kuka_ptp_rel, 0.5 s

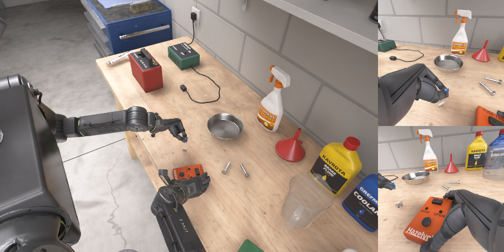R joints 44 25 -95 101 -15 -57 142, 453 62 19, 23 67 -71, 95 -30 2, 81, tips 16 -20 98, 19 98 99, 4 98 100, -9 98 98, -24 90 84. L joints -1 35 -19 117 12 -51 82, 503 190 80, 35 -56 -75, -85 -53 -1, 0, tips 13 -30 105, 14 -42 105, 6 -38 53, -8 -36 47, -18 -35 43. Torso joints 849. Camera 203 -371 794, 35 61 -71, 87 -49 0

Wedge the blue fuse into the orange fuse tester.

L: PTP_REL {A1 10.23, A2 8.18, A3 -11.35, A4 -5.30, A5 22.87, A6 9.40, A7 -17.73}
L: GRIP(0.2)
